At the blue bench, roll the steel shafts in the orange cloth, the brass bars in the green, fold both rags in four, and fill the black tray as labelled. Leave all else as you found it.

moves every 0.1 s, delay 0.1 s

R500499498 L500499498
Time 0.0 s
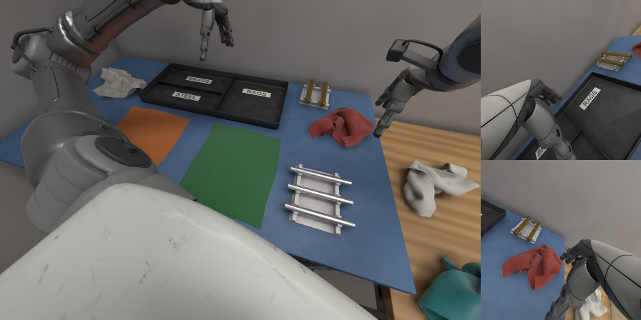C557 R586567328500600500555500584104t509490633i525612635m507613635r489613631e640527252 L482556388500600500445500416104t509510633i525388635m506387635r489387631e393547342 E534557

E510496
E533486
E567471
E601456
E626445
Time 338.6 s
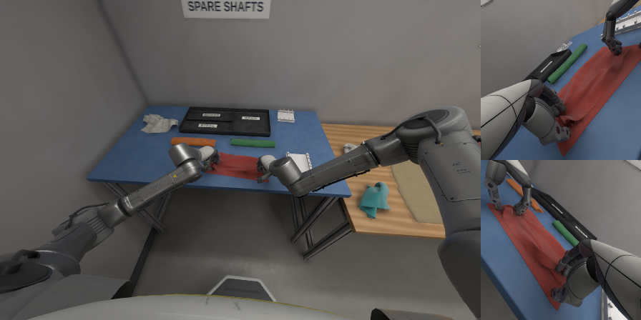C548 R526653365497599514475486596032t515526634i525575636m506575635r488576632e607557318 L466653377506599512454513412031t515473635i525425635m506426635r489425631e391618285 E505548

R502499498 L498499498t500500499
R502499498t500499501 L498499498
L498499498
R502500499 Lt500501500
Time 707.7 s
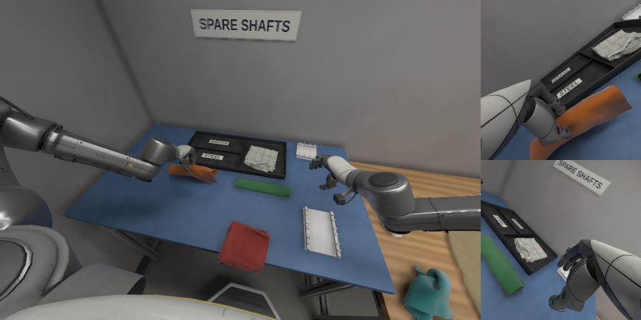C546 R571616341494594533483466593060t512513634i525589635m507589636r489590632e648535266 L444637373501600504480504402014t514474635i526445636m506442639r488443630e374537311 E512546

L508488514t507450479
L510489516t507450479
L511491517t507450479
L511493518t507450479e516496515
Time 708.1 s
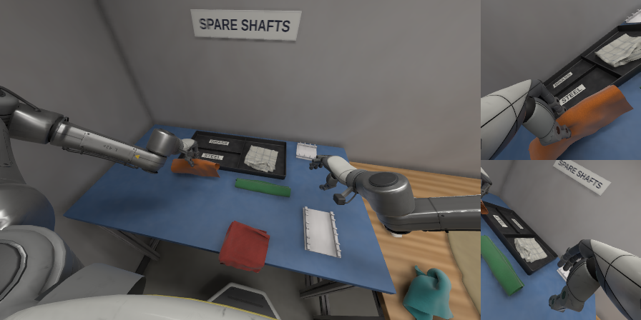C546 R571616341494594533483466593060t512513634i525589635m507589636r489590632e648535266 L448634379501600503480504402014t514474635i526445636m506442639r488443630e377536315 E512546

L511493519t507450479e518496516
L511494520t507450479e518498516
L512495521t507450479e518500516
L512496521t507450479e519501516
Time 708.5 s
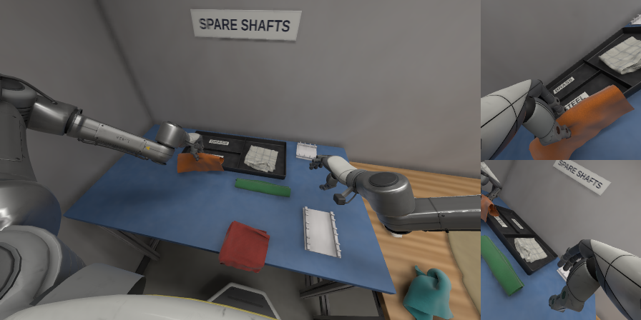C546 R571616341494594533483466593060t512513634i525589635m507589636r489590632e648535266 L452633388501600503480503402014t514474635i526445636m506442639r488444630e383535320 E512546

L512496521t507450479e520502516
L511496521t507450479e520500515
L512496521t507450479e521499515
L511496519t507450479
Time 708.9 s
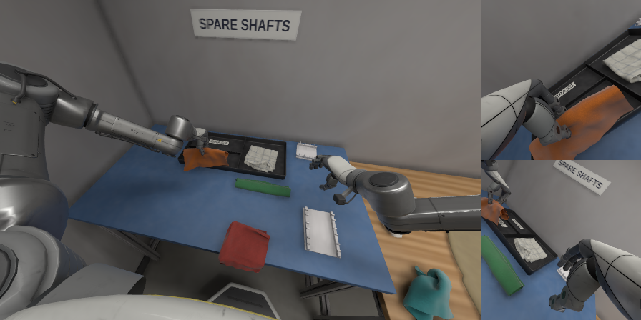C546 R571616341494594533483466593060t512513634i525589635m507589636r489590632e648535265 L456633396501600503480503402014t514474635i526445636m506442639r488444630e388535324 E512546

L510496518t507450479
L508496515t507450479
L507496511t507450479
L505496507t507450479
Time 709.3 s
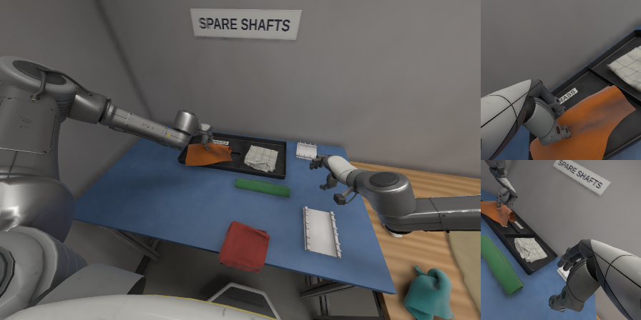C546 R571615341494594533483466593060t512513634i525589635m507589636r489590632e648535265 L460633405501600503480504402014t514474635i526445636m506442639r488444630e395535329 E512546

L503496504t507450479
L501496502t507450479
Lt507450479
Lt507450479
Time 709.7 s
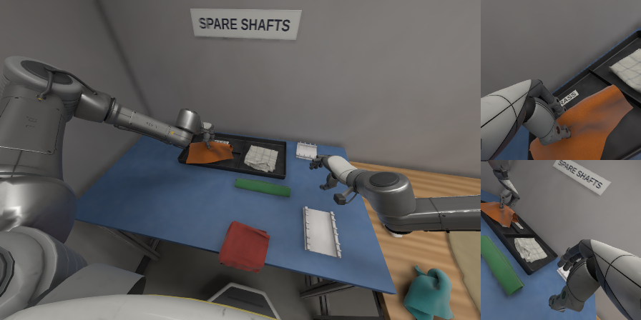C546 R571615341494594533483466593060t512513634i525589635m507589636r489590632e648535265 L461633406501600504480504402014t514474635i526445636m506442639r488444630e397536330 E512546

Lt507450479
Lt507450479
Lt507450479
Lt507450479
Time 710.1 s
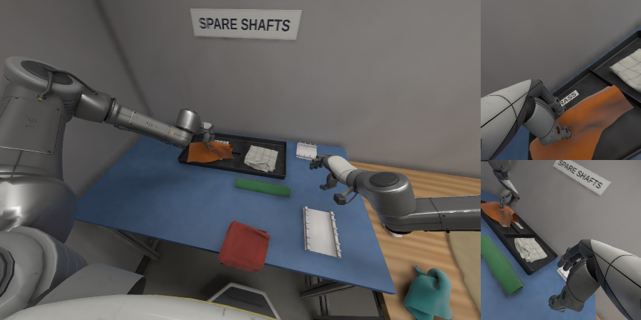C546 R571615341494594533483466593060t512513634i525589635m507589636r489590632e648535265 L461633406501600504480504402014t514474635i526445636m506442639r488444630e397536330 E512546

Lt507450479
Lt507450479
Lt507450479
Lt507450479
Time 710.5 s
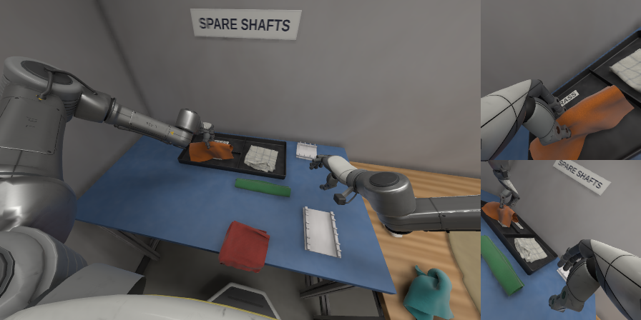C546 R571615341494594533483466593060t512513634i525589635m507589636r489590632e648535265 L461633406501600504480504402014t514474635i526445636m506442639r488444630e397536330 E512546

Lt507450479
Lt507450479
Lt507450479
Lt507450479
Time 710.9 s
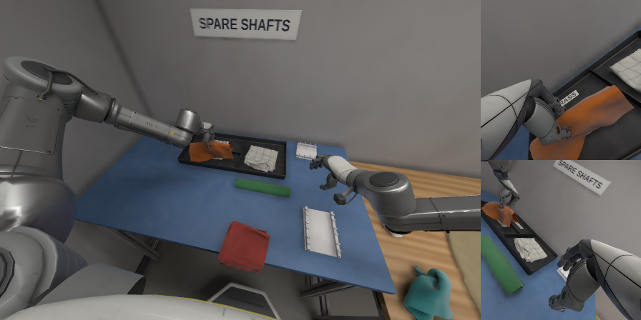C546 R571615341494594533483466593060t512513634i525589635m507589636r489590632e648535265 L461633406501600504480504402014t514474635i526445636m506442639r488444630e397536330 E512546

Lt507450479
Lt507450479
Lt507450479
Lt507450479
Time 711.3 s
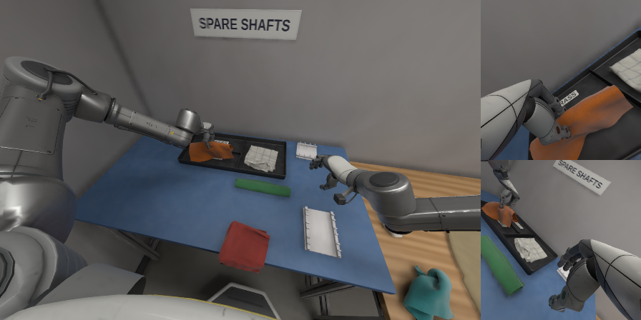C546 R571615341494594533483466593060t512513634i525589635m507589636r489590632e648535265 L461633406501600504480504402014t514474635i526445636m506442639r488444630e397536330 E512546

Lt507450479
Lt507450479
Lt507450479
Lt507450479
Lt507450479
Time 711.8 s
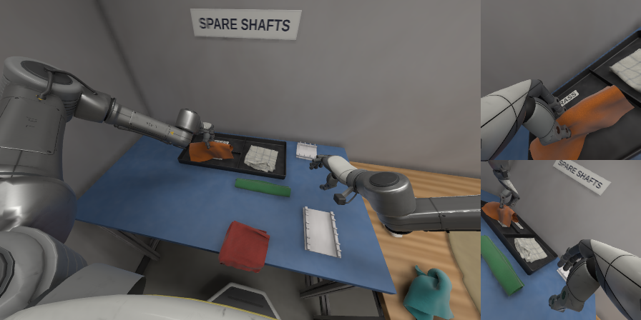C546 R571615341494594533483466593060t512513634i525589635m507589636r489590632e648535265 L461633406501600504480504402014t514474635i526445636m506442639r488444630e397536330 E512546

Lt507450479
Lt507450479
Lt507450479
Lt507450479
Lt507450479
Lt507450479
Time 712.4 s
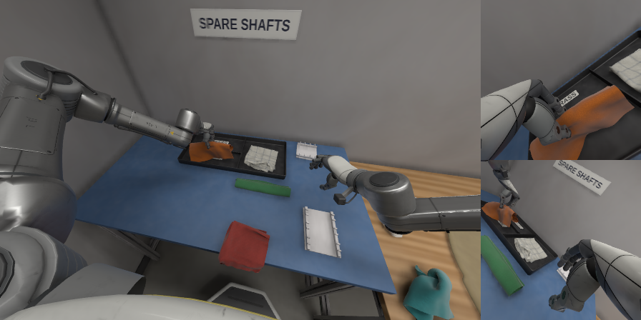C546 R571615341494594533483466593060t512513634i525589635m507589636r489590632e648535265 L461633406501600504480504402014t514474635i526445636m506442639r488444630e397536330 E512546

Lt507450479
Lt507450479
Lt507450479
Lt507450479
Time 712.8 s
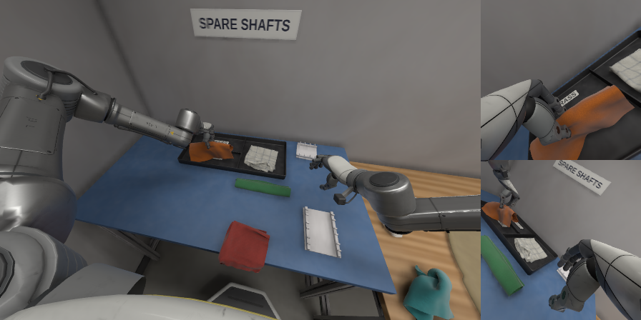C546 R571615341494594533483466593060t512513634i525589635m507589636r489590632e648535265 L461633406501600504480504402014t514474635i526445636m506442639r488444630e397536330 E512546

Lt507450479
Lt507450479
Lt507450479
Lt507450479
Lt507450479
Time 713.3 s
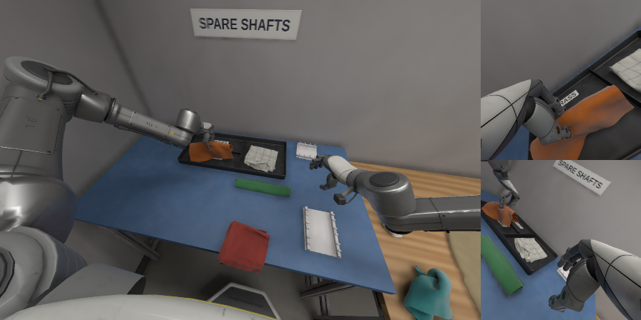C546 R571615341494594533483466593060t512513634i525589635m507589636r489590632e648535265 L461633406501600504480504402014t514474635i526445636m506442639r488444630e397536330 E512546

Lt507450479
Lt507450479
Lt507450479
Lt507450479
Lt507450479
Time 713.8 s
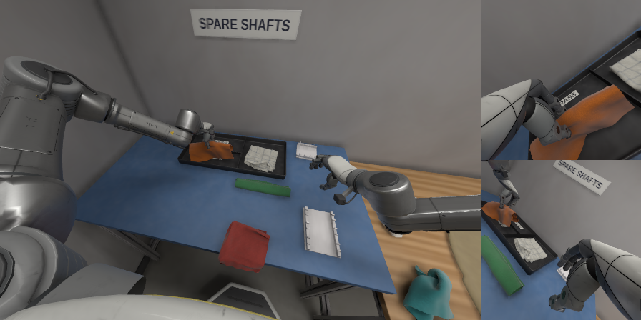C546 R571615341494594533483466593060t512513634i525589635m507589636r489590632e648535265 L461633406501600504480504402014t514474635i526445636m506442639r488444630e397536330 E512546

Lt507450479
Lt507450479
Lt507450479
Lt507450479
Lt507450479
Lt507450479
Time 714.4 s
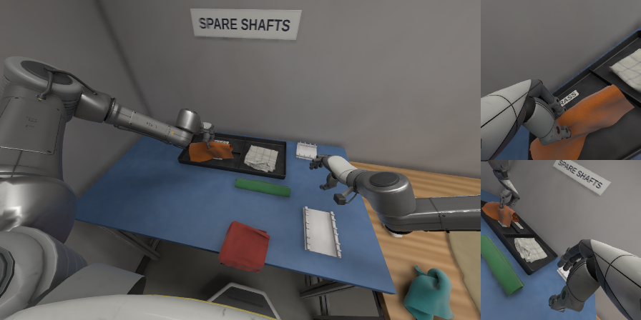C546 R571615341494594533483466593060t512513634i525589635m507589636r489590632e648535265 L461633406501600504480504402014t514474635i526445636m506442639r488444630e397536330 E512546

Lt507450479
Lt507450479
Lt507450479
Lt507450479
L501495499500500501500t507450479
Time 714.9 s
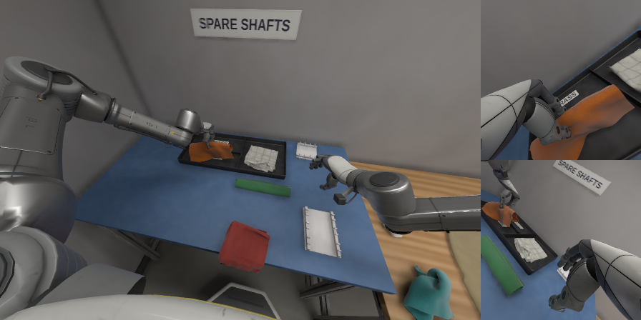C546 R571615341494594533483466593060t512513634i525589635m507589636r489590632e648535265 L461633406501600504480504402014t514474635i526445636m506442639r488444630e397536330 E512546

L501494501500500502500t507450479
L502491504500500503500t507450479
L503488506501500503500t507450479
L504485509501500504500t507450479
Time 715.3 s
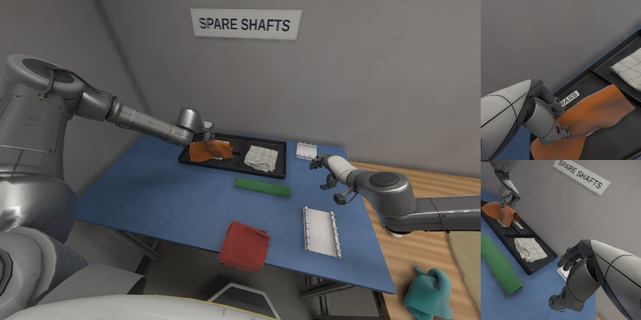C546 R571615341494594533483466593060t512513634i525589635m507589636r489590632e648535265 L461632408499600504480503402014t514474635i526445636m506442639r488444630e398535331 E512546

L504486511501500505500t507450479
L504486513501500505500t507450479e521490509
L504488514501500504500t507450479e521492509
L505490516501500503500t507450479e521496509
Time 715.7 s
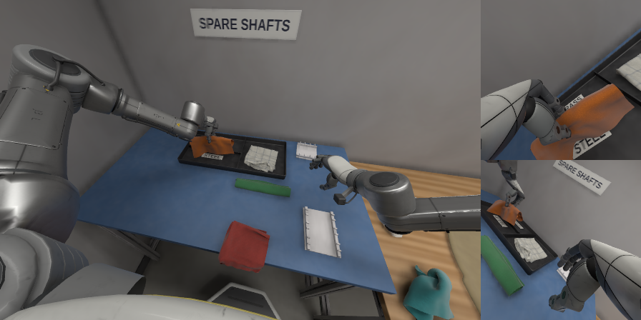C546 R571616341494594533483466593060t512513634i525589635m507589636r489590632e648535265 L462628413493600505479503402014t514474635i526445636m506442639r488444630e405530334 E512546

L505493517t507450479e521499509
L505495518501500502500t507450479e521502509
L505495519501500502500t507450479e523503510
L504497517t507450479r500502499e523504510
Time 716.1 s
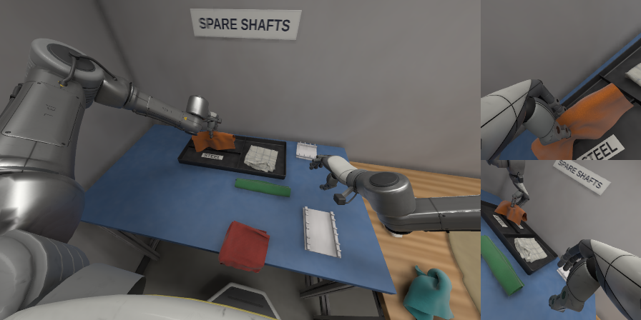C546 R571615341494594533483466593060t512513634i525589635m507589636r489590632e648535265 L464626421491599505479503402014t514474635i526445636m506442639r488444630e412530337 E512546

L504498514501500502500t507450479
L502501509t507450479
L501504506t507450479
L500506502t507450479
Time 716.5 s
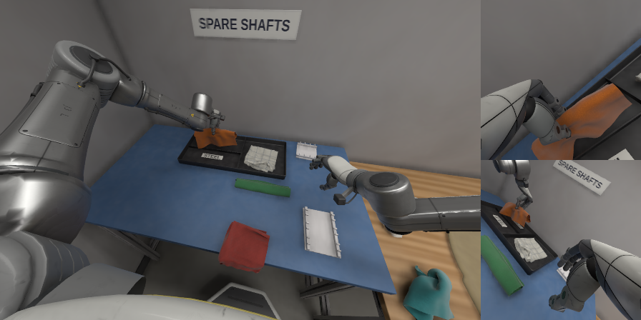C546 R571616340494594533483466593060t512513634i525589635m507589636r489590632e648535265 L465628427489599506479503402014t514474635i526445636m506442639r488444630e417532339 E512546

L500506500t507450479
L499505496t507450479
L499505493t507450479
L498503488t507450479
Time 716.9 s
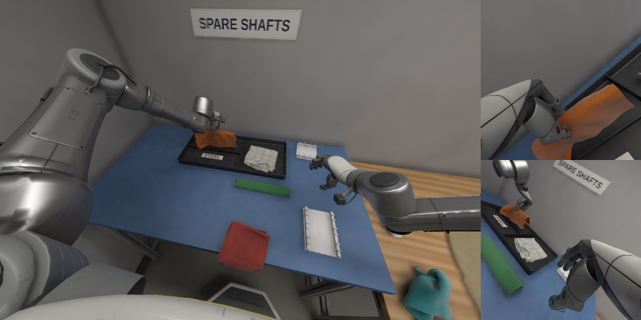C546 R571616340494594533483466593060t512513634i525589635m507589636r489590632e648535265 L465631427489599506479504402014t514474635i526445636m506442639r488444630e417536339 E512546

L497501486t507450479
L496500483t507450479
L496501482t507450479
L496500482t507450479
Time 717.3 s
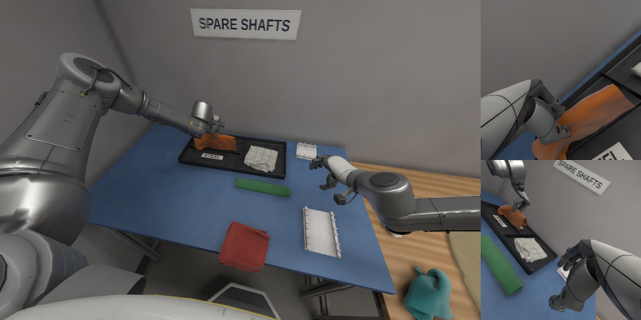C546 R571616340494594533483466593060t512513634i525589635m507589636r489590632e648535265 L464633422489599507479504402014t514474635i526445636m506442639r488444630e412536338 E512546

L497500483t507450479e495499498
L497500484t507450479e495500498
L497502484499500500500t507450479e495501498
L498503485t507450479e496504499
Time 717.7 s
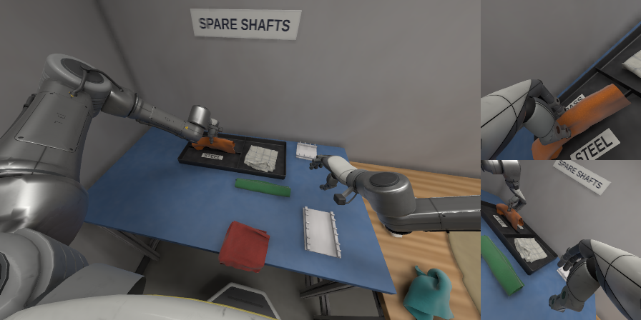C546 R571615340494594533483466593060t512513634i525589635m507589636r489590632e648535265 L463635416489599507479504402014t514474635i526445636m506442639r488444630e408537336 E512546

L497504486t507450479e496505499
L497504487500500500500t507450479e497503499
L497504487500500499500t507450479e497503499
L497504488t507450479e497504499
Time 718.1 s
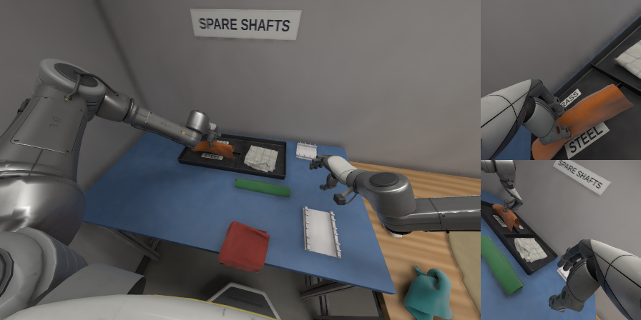C546 R571616341494594533483466593060t512513634i525589635m507589636r489590632e648535265 L462638411490599506479504402014t514474635i526445636m506442639r488444630e405538335 E512546

L498503489499500500500t507450479e499504500
L499501492t507450479e499504500
L499499495t507450479e502501501
L499498496500500500500t507450479e504500502
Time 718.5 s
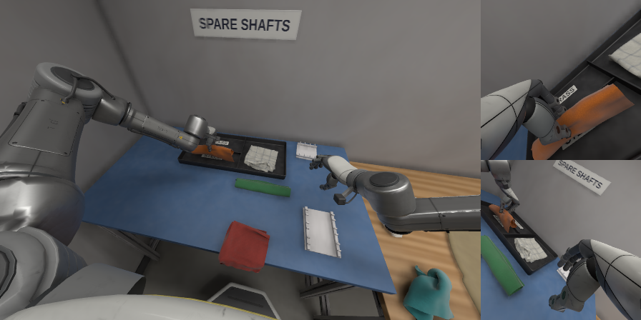C546 R571616341494594533483466593060t512513634i525589635m507589636r489590632e648535265 L461640408490599505480503402014t514474635i526445636m506442639r488445630e403540334 E512546

Lt507450479e504500502
Lt507450479
Lt507450479
Lt507450479
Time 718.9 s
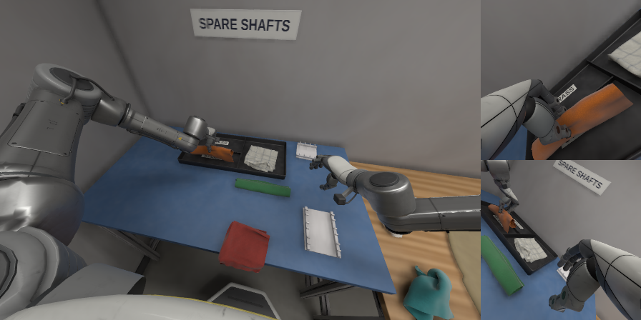C546 R571616341494594533483466593060t512513634i525589635m507589636r489590632e648535265 L461641408490599505480503402014t514474635i526445636m506442639r488445630e402540334 E512546

Lt507450479
Lt507450479
Lt507450479
Lt507450479
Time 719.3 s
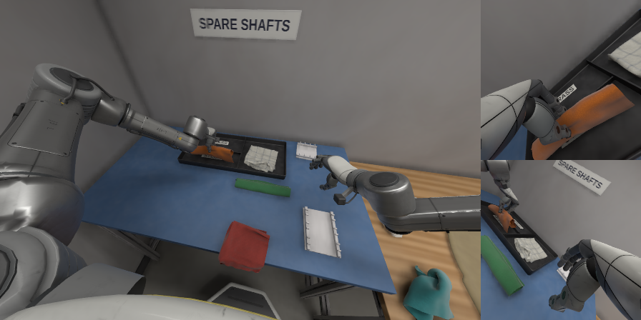C546 R571616341494594533483466593060t512513634i525589635m507589636r489590632e648535265 L461641408490599505480503402014t514474635i526445636m506442639r488445630e402540334 E512546

Lt507450479
Lt507450479
Lt507450479
Lt507450479
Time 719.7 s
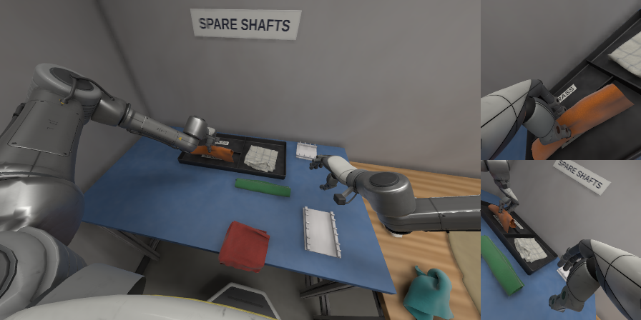C546 R571616341494594533483466593060t512513634i525589635m507589636r489590632e648535265 L461641408490599505480503402014t514474635i526445636m506442639r488445630e402540334 E512546

Lt507450479
Lt507450479
Lt507450479
Lt507450479
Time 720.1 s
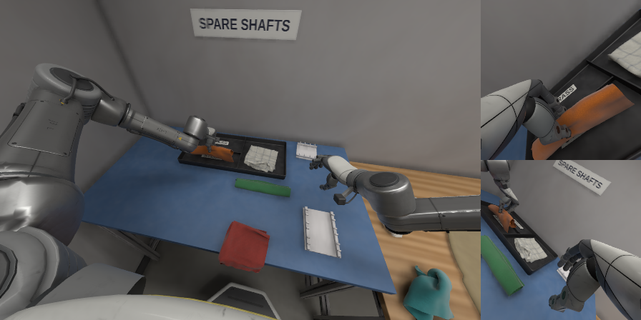C546 R571616341494594533483466593060t512513634i525589635m507589636r489590632e648535265 L461641408490599505480503402014t514474635i526445636m506442639r488444630e402540334 E512546

Lt507450479
Lt507450479
Lt507450479
Lt507450479
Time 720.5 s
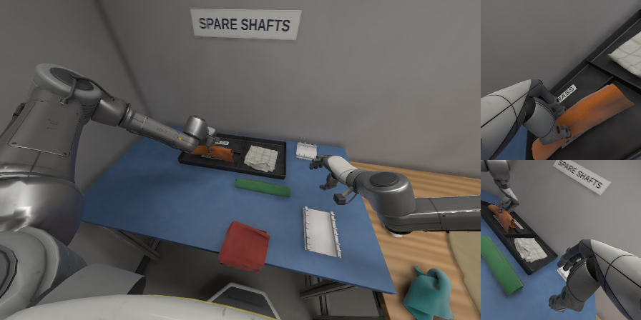C546 R571616341494594533483466593060t512513634i525589635m507589636r489590632e648535265 L461641408490599505480503402014t514474635i526445636m506442639r488445630e402540334 E512546

Lt507450479
Lt507450479
Lt507450479
Lt507450479
Lt507450479
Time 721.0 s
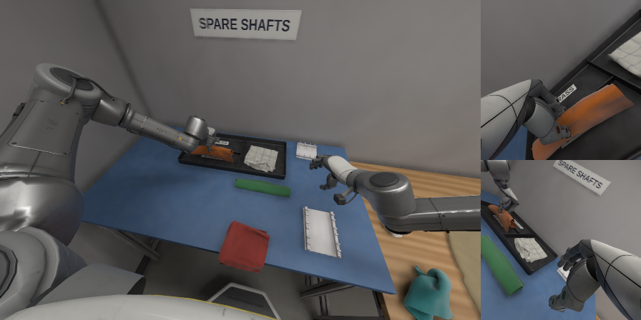C546 R571616341494594533483466593060t512513634i525589635m507589636r489590632e648535265 L461641408490599505480503402014t514474635i526445636m506442639r488445630e402540334 E512546

Lt507450479
Lt507450479
Lt507450479
Lt507450479
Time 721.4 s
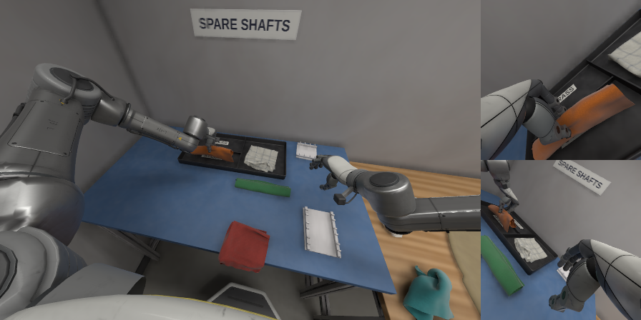C546 R571616341494594533483466593060t512513634i525589635m507589636r489590632e648535265 L461641408490599505480503402014t514474635i526445636m506442639r488445630e403540334 E512546

Lt507450479
Lt507450479
Lt507450479
Lt507450479
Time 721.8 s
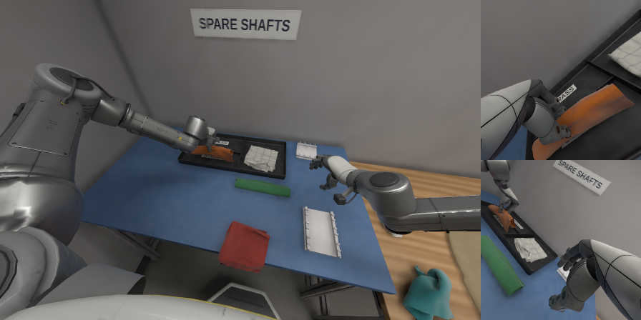C546 R571616341494594533483466593060t512513634i525589635m507589636r489590632e648535265 L461641408490599505480503402014t514474635i526445636m506442639r488445630e403540334 E512546

Lt507450479
Lt507450479
Lt507450479
Lt507450479
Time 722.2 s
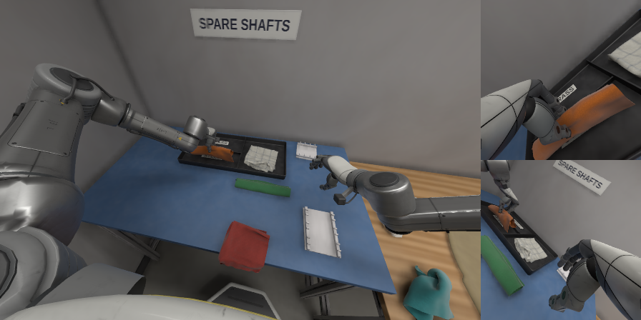C546 R571616341494594533483466593060t512513634i525589635m507589636r489590632e648535265 L461641408490599505480503402014t514474635i526445636m506442639r488445630e402540334 E512546

Lt507450479
Lt507450479
Lt507450479
Lt507450479
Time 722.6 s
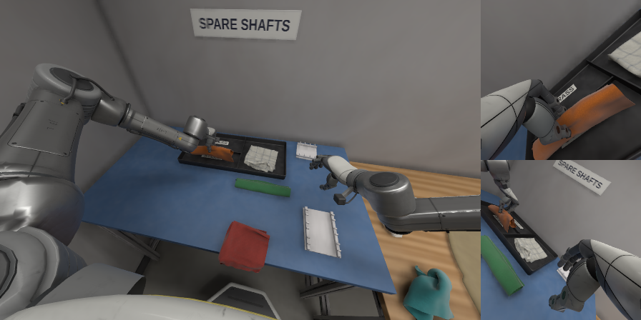C546 R571616341494594533483466593060t512513634i525589635m507589636r489590632e648535265 L461641408490599505480503402014t514474635i526445636m506442639r488445630e402540334 E512546

Lt507450479
Lt507450479
Lt507450479
Lt507450479
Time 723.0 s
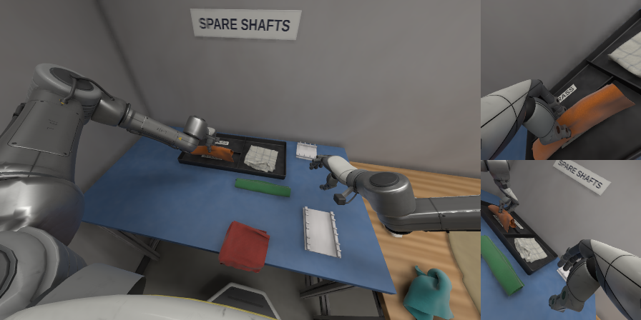C546 R571616341494594533483466593060t512513634i525589635m507589636r489590632e648535265 L461641408490599505480503402014t514474635i526445636m506442639r488445630e402540334 E512546

Lt507450479
Lt507450479
Lt507450479
Lt507450479
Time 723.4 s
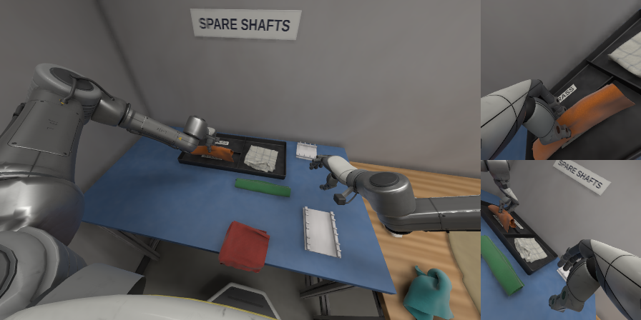C546 R571616341494594533483466593060t512513634i525589635m507589636r489590632e648535265 L461641408490599505480503402014t514474635i526445636m506442639r488445630e402540334 E512546

Lt507450479
Lt507450479
L500497499t507450479
L501497500t507450479
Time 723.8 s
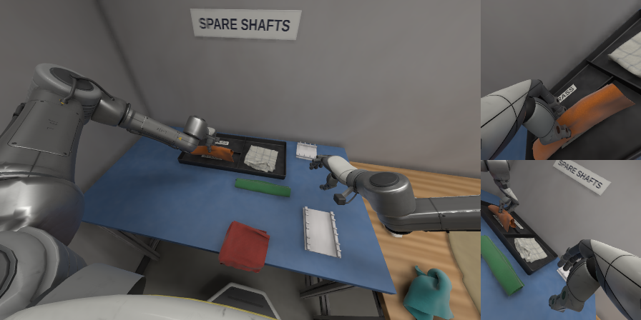C546 R571615341494594533483466593060t512513634i525589635m507589636r489590632e648535265 L461641408490599505480503402014t514474635i526445636m506442639r488445630e403540334 E512546

L501498501500500501500t507450479
L501498502501500502500t507450479
L500499503501500503500t507450479
L500499503t507450479
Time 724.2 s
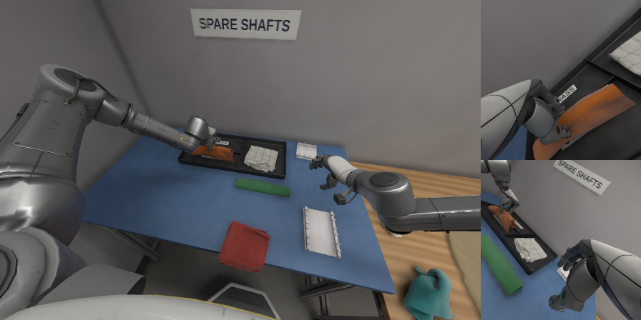C546 R571616341494594533483466593060t512513634i525589635m507589636r489590632e648535265 L461641409489599506480504402014t514474635i526445636m506442639r488445629e404541335 E512546

L499500500t507450479
L499500496t507450479
L498501493t507450479
L498500491t507450479
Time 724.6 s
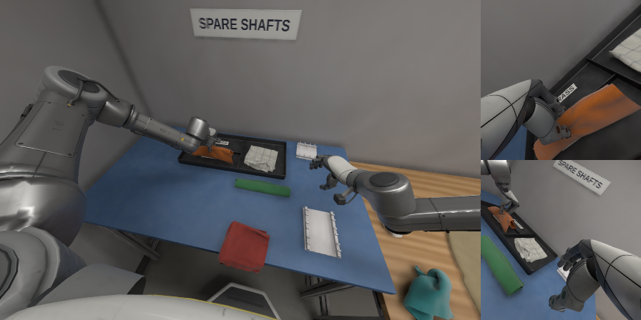C546 R571616340494594533483466593060t512513634i525589635m507589636r489590632e648535265 L461643409488599506479504402014t514474635i526445636m506441639r488445629e404541335 E512546

L498501490t507450479
L499500490500500500500t507450479e500501500
L498501491t507450479e500501500
L498501492500500499500t507450479e500502500
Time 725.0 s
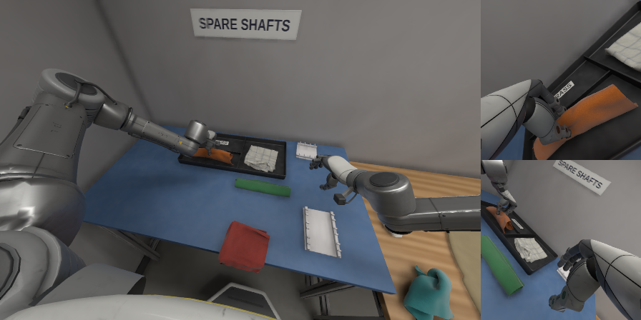C546 R571615341494594533483466593060t512513634i525589635m507589636r489590632e648535265 L460644405488599506479504402014t514474635i526445636m506442639r488445629e402542334 E512546

L498501492t507450479
L498501492499500499500t507450479
L498501493499500498500t507450479
L499501493t507450479
